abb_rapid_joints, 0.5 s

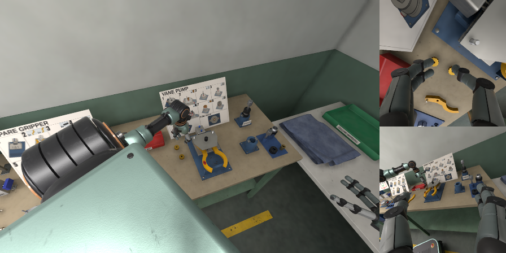R joints 32 18 50 96 -91 12, 599 -176 1148, 16 97 -16, 92 -21 -32, 126, tips 0 -75 146, 12 74 147, -12 74 147. L joints 3 34 84 34 -87 94, 433 456 961, 2 0 -100, 14 -99 0, 34, tips 0 26 145, 12 -25 147, -12 -25 146. Torso joints 945. Base. Head 46 51. Camera 106 56 1701, 44 45 -77, 72 -70 0
T_ROB_R: MoveAbsJ [32.0,17.8,49.6,95.9,-90.9,12.1], vmax, fine, tool0;
T_ROB_R: g_MoveTo 126.1;
T_ROB_R: Set_thumb [0.0,-74.9,145.6];
T_ROB_R: Set_index [11.5,73.6,146.7];
T_ROB_R: Set_middle [-11.5,73.6,146.7];
T_ROB_L: MoveAbsJ [3.2,34.2,83.9,33.9,-87.1,94.4], vmax, fine, tool0;
T_ROB_L: g_MoveTo 34.2;
T_ROB_L: Set_thumb [0.0,26.1,145.3];
T_ROB_L: Set_index [11.5,-25.4,146.8];
T_ROB_L: Set_middle [-11.5,-24.9,146.3];
Set_torso [945.0];
Set_base [0.0,0.0,0.0];
Set_head [45.8,50.6];

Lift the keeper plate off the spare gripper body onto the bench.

T_ROB_R: MoveAbsJ [31.9,17.8,49.8,96.0,-90.9,12.1], vmax, fine, tool0;
T_ROB_L: MoveAbsJ [14.3,23.4,85.5,22.4,-98.1,41.5], vmax, fine, tool0;
T_ROB_L: g_MoveTo 34.7;
T_ROB_L: Set_thumb [0.0,26.4,145.3];
T_ROB_L: Set_index [11.5,-25.6,146.8];
Set_base [0.1,0.0,0.0];
